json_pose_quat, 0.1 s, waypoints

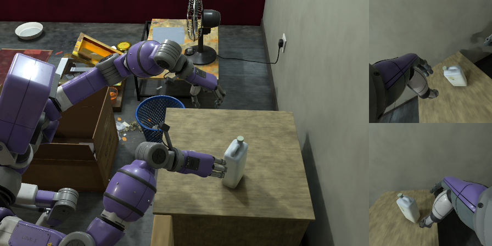R 747 41 784, 22 57 -79, 96 -28 6, 85, tips 15 -3 124, 21 97 126, 4 97 125, -12 98 122. L 742 242 836, 9 1 -100, -100 -3 -9, 48, tips 15 -15 124, 23 -78 125, 6 -78 125, -10 -40 66. Camera 731 -647 1660, -5 69 -72, 100 6 -1
{"right": {"position": [0.747, 0.041, 0.784], "rotation": [0.169, -0.751, -0.575, -0.277], "gripper": 0.085, "thumb": [0.015, -0.003, 0.124], "index": [0.021, 0.097, 0.126], "middle": [0.004, 0.097, 0.125], "ring": [-0.012, 0.098, 0.122]}, "left": {"position": [0.742, 0.242, 0.836], "rotation": [0.034, -0.717, 0.696, -0.031], "gripper": 0.048, "thumb": [0.015, -0.015, 0.124], "index": [0.023, -0.078, 0.125], "middle": [0.006, -0.078, 0.125], "ring": [-0.010, -0.040, 0.066]}}

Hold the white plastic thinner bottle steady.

{"right": {"position": [0.780, 0.072, 0.731], "rotation": [0.217, -0.743, -0.519, -0.362], "thumb": [0.015, -0.004, 0.125], "ring": [-0.012, 0.097, 0.122]}, "left": {"position": [0.807, 0.222, 0.809], "rotation": [0.031, -0.716, 0.697, -0.027], "gripper": 0.049, "index": [0.023, -0.079, 0.125], "middle": [0.006, -0.079, 0.125]}}
